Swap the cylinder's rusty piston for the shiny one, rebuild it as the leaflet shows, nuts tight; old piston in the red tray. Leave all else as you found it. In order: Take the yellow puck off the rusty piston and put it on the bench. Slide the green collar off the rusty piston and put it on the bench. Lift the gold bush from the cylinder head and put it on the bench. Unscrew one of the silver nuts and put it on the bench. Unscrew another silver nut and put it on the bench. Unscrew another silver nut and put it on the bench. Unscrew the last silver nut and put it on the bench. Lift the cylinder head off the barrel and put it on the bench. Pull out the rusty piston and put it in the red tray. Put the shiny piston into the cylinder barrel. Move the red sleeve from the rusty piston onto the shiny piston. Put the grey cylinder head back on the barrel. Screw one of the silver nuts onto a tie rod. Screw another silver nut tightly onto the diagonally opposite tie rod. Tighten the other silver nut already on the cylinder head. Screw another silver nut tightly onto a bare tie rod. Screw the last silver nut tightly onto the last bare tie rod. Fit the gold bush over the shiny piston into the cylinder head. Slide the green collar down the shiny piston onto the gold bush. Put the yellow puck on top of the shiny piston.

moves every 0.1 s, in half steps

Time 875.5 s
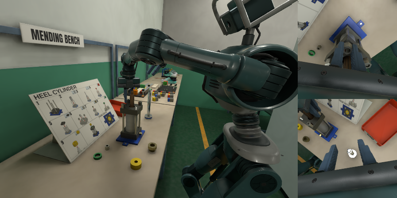C517 R502530482445577467448500586045e597507535 L474562431501600501593499538017e501496362

L500502504499390503500
L500502504499390503500
L499502503499390503500
L499502503498390501500
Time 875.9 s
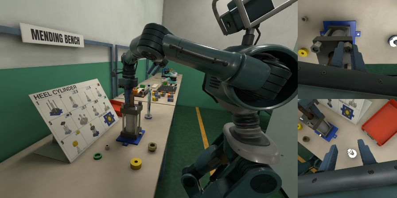C517 R502530482445577467448500586045e597507535 L475562431501600501537499593017e503492363

L499502503496390502500
L499502503496390502500e511480515
L498502501498392501500
L498502501498390501500
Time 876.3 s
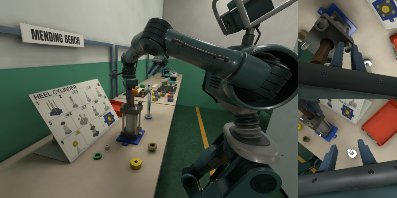C517 R502530482445577467448500586045e597507535 L475562431501600501459500591017e504489364

L498504501496390502500
L500504500496390502500
L500504500498398501500
L500504500498436501500
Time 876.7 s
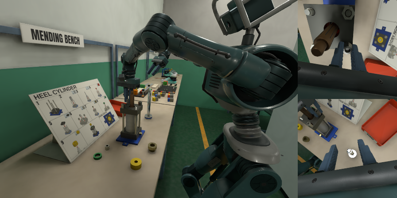C517 R502530482445577467448500586045e597507535 L475562431500600501408500539017e506485366

L500504500498476501510
L500502500
hold
L499498498
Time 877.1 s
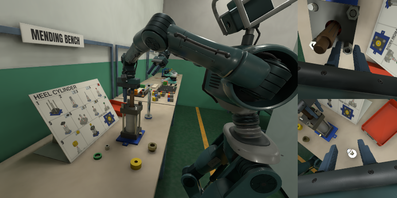C517 R502530482445577467448500586045e597507535 L475562431500600500406500534027e506485367

hold
hold
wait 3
L500500500500544500500
L501500502499590498500
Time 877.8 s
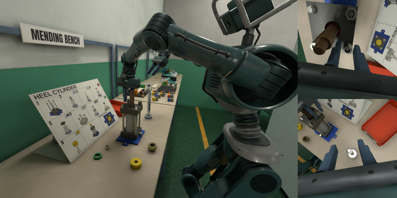C517 R502530482445577467448500586045e597507535 L475562431500600500411500545027e506485366

L500500500499608498500
L500500500500608500500e495510493
L500500500500608500500
L500500500500608500500
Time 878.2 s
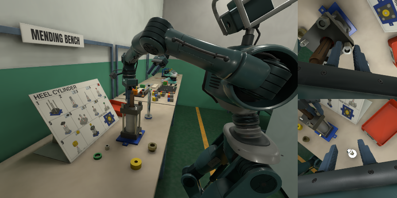C517 R502530482445577467448500586045e597507535 L475562431500600500471500596027e504489365

L500502500499608498500
L500500500499608498500
L500500500499608498500
L500500500502608499500
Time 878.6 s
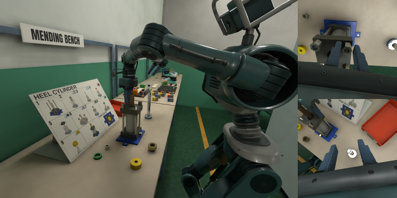C517 R502530482445577467448500586045e597507535 L475562431500600499549501587027e503492363

L500500500502608499500
L498500501500608500500
L501500502499608498500e498508501
L500502500499608498500
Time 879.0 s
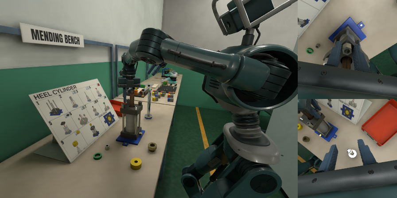C517 R502530482445577467448500586045e597507535 L474562431500600500597500525027e502495362

L500500500500608500500
L500500500500608500500
L501500502499608498500
L500500500499608498500
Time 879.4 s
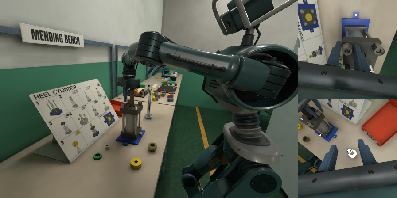C517 R502530482445577467448500586045e597507535 L474562431500600500585500448027e501498362

L500500500500608500500
L500500500500608500500
L500500500499608498500
L500500500499608498500e500502500
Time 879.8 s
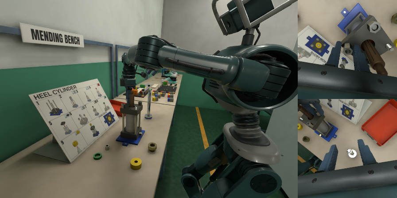C517 R502530482445577467448500586045e597507535 L474562431500600500521500402027e500500361

L500500500499608498500
L500500500500610500500
L500500500500608500500
L500500500499600498500
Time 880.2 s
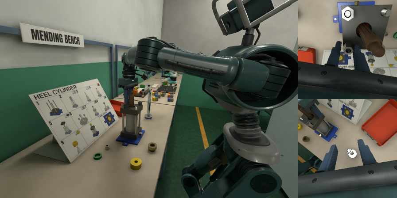C517 R502530482445577467448500586045e597507535 L474562431500600500444500417027e500501361

L500500500499564498500
L501500502500524500500
L500500500
L500500500500500500473
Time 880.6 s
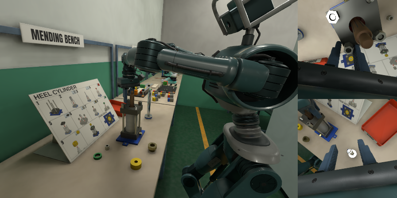C517 R502530482445577467448500586045e597507535 L475562431500600500423500436027e500502361

hold
hold
hold
hold
hold
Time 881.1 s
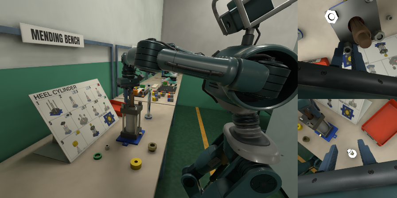C517 R502530482445577467448500586045e597507535 L474562431500600500423500436017e500502361

L503500501500456500500
L503500501500412500500
L503500501501396502500
L503500503501394502500
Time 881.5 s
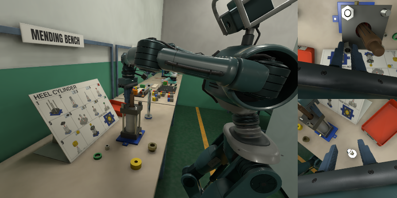C517 R502530482445577467448500586045e597507535 L474562431500600500463500407017e500502361

L503500503501394502500e503486501
L503500503501394502500
L503500503499394503500
L503500503499394503500
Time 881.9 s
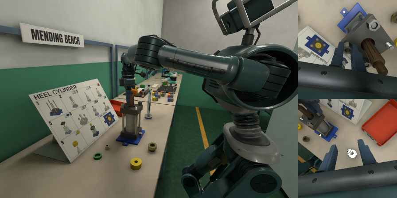C517 R502530482445577467448500586045e597507535 L474562431501600500539500408017e500499361

L502502504499394503500
L502502504499394503500
L502502504499394503500e505482507
L502502504499394503500
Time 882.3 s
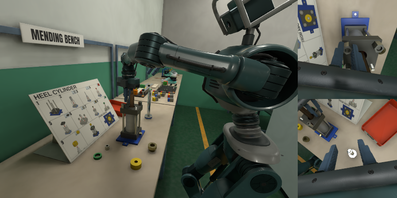C517 R502530482445577467448500586045e597507535 L474562430501600501593500462017e501497361

L502502504499394503500
L502502504499394503500
L500502504499394503500
L500502504499394503500
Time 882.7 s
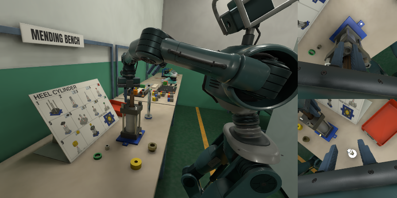C517 R502530482445577467448500586045e597507535 L474562431500600500592500538017e502495362

L500502504501394502500
L499502503501394502500e506484508
L499502503501394502500
L499502503501394502500
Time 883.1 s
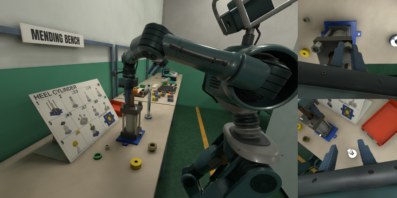C517 R502530482445577467448500586045e597507535 L475562431500600499539501592017e503492363

L499502503501392502500
L498502501500400500500
L498498501500436500500
L498494501
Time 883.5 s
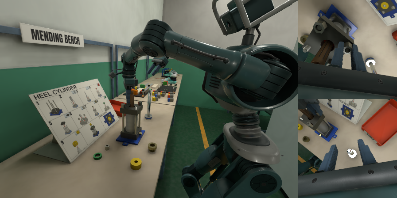C517 R502530482445577467448500586045e597507535 L475561431501600499474501597017e504490365

hold
hold
hold
L500486500
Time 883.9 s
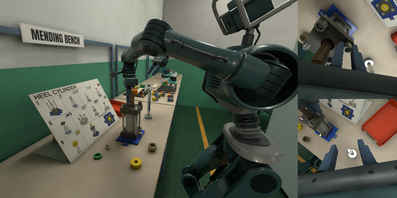C517 R502530482445577467448500586045e597507535 L475561431500600499473501596017e504489365

L500470500501502502500
L499448498501512502500
L500430496500524500500
L501424488499532498500
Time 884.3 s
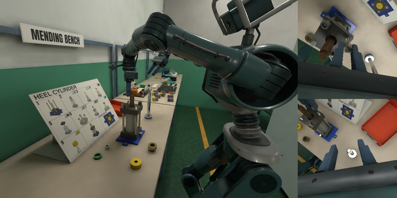C517 R502530482445577467448500586045e597507535 L474550431499600500482500598017e505485363

L504432483499536498500
L502446475499538498500e508472474
L503462468500538500500
L507480460500536500500
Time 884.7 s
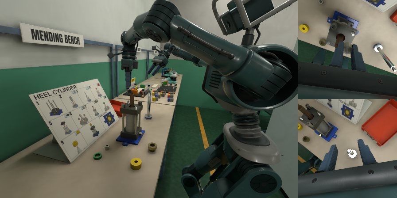C517 R502530482445577467448500586045e597507535 L475538425500600500510500600017e507479357

L508494453499536498500
L508510444499536498500
L508522440500538500500
L511538434500538500500
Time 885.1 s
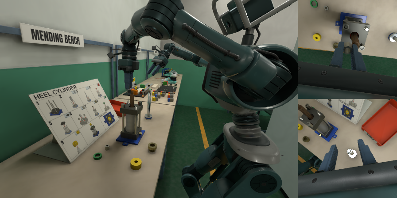C517 R502530482445577467448500586045e597507535 L477540414500600500537500593017e506479345

L509550431499536498500
L509558431499536498500
L510562437499538498500
L509566441500538500500
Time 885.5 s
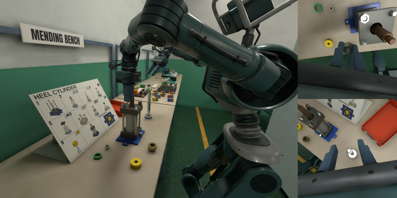C517 R502530482445577467448500586045e597507535 L479552399500600500561500579017e505485330

L509570446500538500500
L508574453500536500500
L506576458499536498500e500532470
L506580465499538498500e499534477
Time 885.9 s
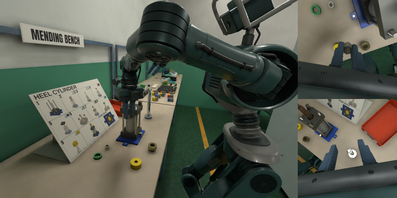C517 R502530482445577467448500586045e597507535 L481565390500600500578500562017e505492321

L506586469500538500500e497540479
L504590474500536500500e495542489
L502592480502536499500e493544499
L503594486502536499500
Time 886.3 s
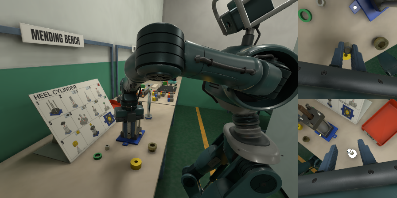C517 R502530482445577467448500586045e597507535 L481587383500600500594500534017e504501319

L503592492500534500500
L501578497500526500500
L500558500500514500500
L500538500
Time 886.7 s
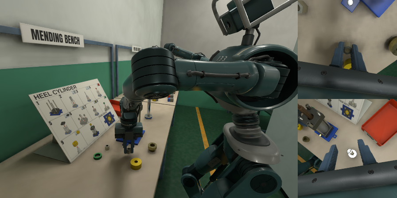C517 R502530482445577467448500586045e597507535 L482604382501600500599499516017e502510321

L500522500501502502500
L500510500
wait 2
L500500500
hold
